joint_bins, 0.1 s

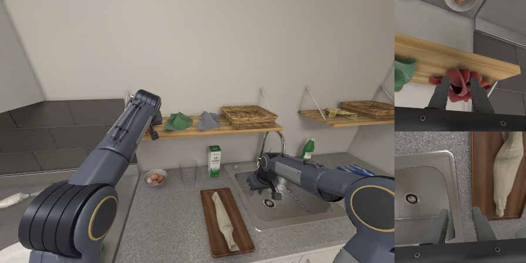R joints 5 16 -7 94 -18 52 -5, 498 -344 194, 25 0 -97, 0 100 0, 36. L joints -40 42 -32 39 -24 68 33, 680 132 469, 71 23 -67, -32 95 0, 31. Torso joints 591. Base. Head -8 25. Camera 65 -14 728, 90 -12 -42, -14 -99 0

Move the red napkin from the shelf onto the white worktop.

128 128 128 128 128 128 128 84 130 130 129 127 129 127 128 71 128 128 128 128 128 128
